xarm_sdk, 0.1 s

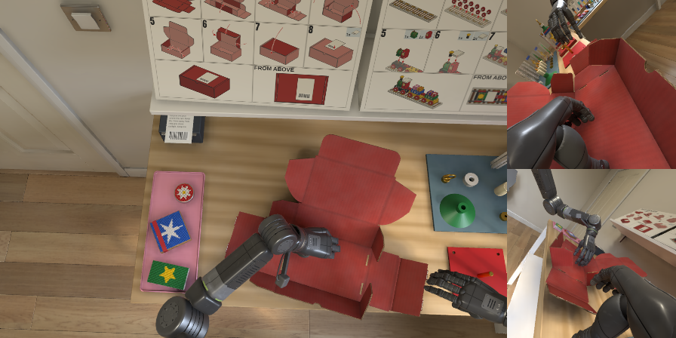R 547 -147 86, 7 44 -90, 7 89 44, 84, tips 15 -4 124, 21 95 126, 4 95 125, -12 96 122, -28 93 108. L 530 179 17, 6 1 -100, -33 95 -1, 69, tips 14 -2 124, 20 -83 125, 4 -89 125, -12 -90 122, -27 -90 109. Base. Camera 317 255 1163, 30 14 -94, 41 -91 -1
right.set_servo_cartesian([547.4, -147.4, 85.8, 153.8, 1.6, 174.7])
right.set_gripper_position(745)
right.move_thumb(15.4, -4.2, 124.3)
right.move_index(20.7, 94.5, 125.5)
right.move_middle(4.0, 95.4, 124.9)
right.move_ring(-12.4, 96.2, 121.6)
right.move_little(-27.9, 93.3, 107.7)
left.set_servo_cartesian([529.7, 179.2, 17.1, -179.2, 3.4, -160.9])
left.set_gripper_position(612)
left.move_thumb(14.3, -2.0, 124.1)
left.move_index(20.1, -83.1, 125.2)
left.move_middle(4.3, -89.2, 125.0)
left.move_ring(-12.4, -89.7, 121.5)
left.move_little(-27.1, -89.9, 108.9)
base.move(0.0, 0.0, 0.0)

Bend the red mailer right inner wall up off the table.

right.set_servo_cartesian([544.6, -146.3, 81.3, 145.1, 3.5, 172.8])
right.set_gripper_position(560)
right.move_thumb(15.4, 7.8, 124.3)
right.move_index(20.7, 83.5, 125.5)
right.move_middle(4.0, 82.4, 124.9)
right.move_ring(-12.4, 84.2, 121.6)
right.move_little(-27.9, 83.3, 108.7)
left.set_servo_cartesian([527.5, 178.3, 6.0, -179.9, 2.9, -161.1])
left.set_gripper_position(607)
left.move_thumb(14.9, -5.3, 124.5)
left.move_index(20.5, -88.7, 125.7)
left.move_middle(4.3, -88.6, 125.0)
left.move_ring(-12.4, -89.9, 121.5)
left.move_little(-27.6, -91.7, 108.0)
base.move(0.0, 0.1, 0.0)
